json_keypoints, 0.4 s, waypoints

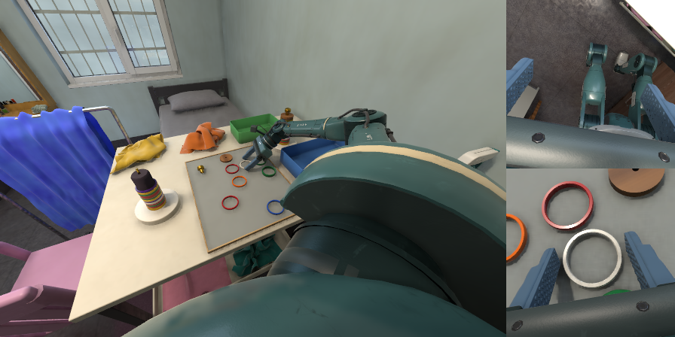R 482 -489 25, 45 54 -71, 77 -64 0, 67. L 351 225 343, 0 0 -100, 0 -100 0, 110. Base. Head -50 41. Camera 84 -65 489, 49 -58 -65, -76 -65 0
{"right": {"points": [427.0, -553.1, 110.0, 448.3, -460.6, 24.7, 514.9, -516.4, 25.1]}, "left": {"points": [350.6, 224.8, 463.4, 350.6, 159.8, 343.4, 350.6, 289.8, 343.4]}, "base": [0.0, 0.0, 0.000], "head": [-0.868, 0.711]}

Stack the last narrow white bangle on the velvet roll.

{"right": {"points": [426.9, -553.3, 109.2, 454.7, -466.3, 23.9, 508.2, -511.3, 24.2]}, "left": {"points": [350.6, 224.9, 463.4, 350.7, 159.9, 343.4, 350.6, 289.9, 343.4]}, "base": [0.0, 0.2, 0.000], "head": [-0.866, 0.711]}
